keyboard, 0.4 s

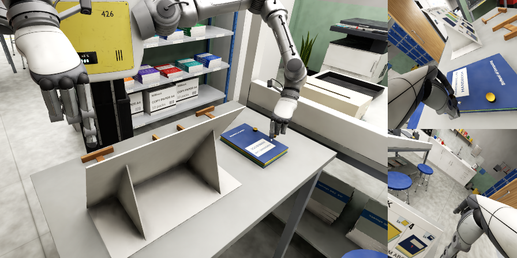R -179 218 342, 0 100 0, 59 0 -81, 71, tips 9 -10 133, 17 107 136, 7 47 81, -11 43 72. L 323 513 759, -1 100 -3, 45 4 89, 4, tips 17 -36 122, 19 -64 124, 7 -48 68, -11 -47 60. Base. Camera 565, 2 55 84, 100 -4 0

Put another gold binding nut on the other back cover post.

L> d3 f2 w4 x4 thumb 0 2 1 index -1 -2 1 middle 0 1 3 ring 0 2 4
